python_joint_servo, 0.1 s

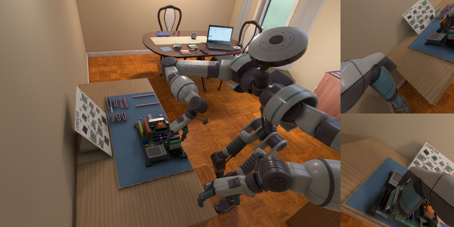R joints 108 39 -93 136 42 -94 96, 560 -21 127, -1 0 -100, 100 -1 -1, 39, tips 22 19 153, 23 102 154, 9 56 78. L joints 56 100 -29 129 86 -49 18, 558 415 237, -1 1 -100, -94 34 1, 119, tips 22 14 152, 30 -130 154, 6 -130 154. Torso joints 428. Base. Camera 918 674 949, -31 -72 -63, -94 33 9
right.servo_j([1.893, 0.681, -1.616, 2.365, 0.739, -1.633, 1.682])
right.gripper.move(0.039)
right.move_thumb(0.022, 0.019, 0.153)
right.move_index(0.023, 0.102, 0.154)
right.move_middle(0.009, 0.056, 0.078)
left.servo_j([0.977, 1.747, -0.508, 2.245, 1.492, -0.849, 0.315])
left.gripper.move(0.119)
left.move_thumb(0.022, 0.014, 0.152)
left.move_index(0.030, -0.130, 0.154)
left.move_middle(0.006, -0.130, 0.154)
torso.move(0.428)
base.move(0.000, 0.000, 0.000)

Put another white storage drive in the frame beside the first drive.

right.servo_j([1.897, 0.683, -1.611, 2.365, 0.743, -1.631, 1.678])
right.gripper.move(0.026)
right.move_thumb(0.023, 0.026, 0.152)
right.move_index(0.024, 0.095, 0.154)
left.servo_j([0.977, 1.747, -0.509, 2.245, 1.491, -0.848, 0.316])
